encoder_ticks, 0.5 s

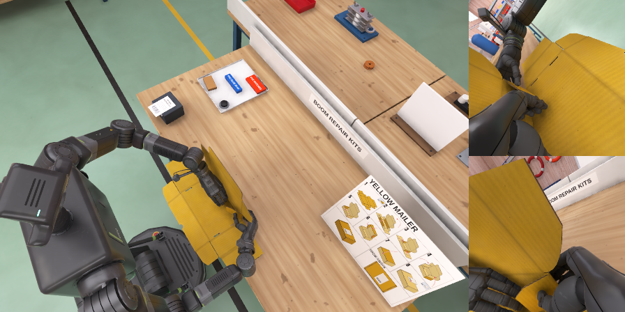R joints 8 13 -4 80 84 -55 -5, 462 -99 852, -7 92 -37, 100 8 1, 13, tips 15 35 122, 20 62 125, 4 62 125, -13 61 121, -27 61 110. L joints 41 31 -66 91 70 -50 -48, 421 41 815, 17 -2 -99, -2 100 -2, 96, tips 15 10 124, 20 -101 126, 4 -100 125, -12 -102 122, -26 -98 106. Torso joints 375. Base. Camera 243 -389 2060, 26 39 -89, 85 -53 1
2137,2196,2007,2962,3006,1420,1990,13,15,35,122,20,62,125,4,62,125,-13,61,121,-27,61,110,2518,2404,1297,3078,2846,1475,1501,96,15,10,124,20,-101,126,4,-100,125,-12,-102,122,-26,-98,106,375,0,0,2048

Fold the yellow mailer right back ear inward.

2155,2188,1977,2947,3002,1442,1998,0,15,40,121,21,52,123,5,55,123,-12,59,120,-28,57,110,2508,2398,1292,3051,2854,1485,1477,80,15,2,126,21,-98,126,4,-99,125,-12,-102,122,-28,-101,104,375,0,0,2048
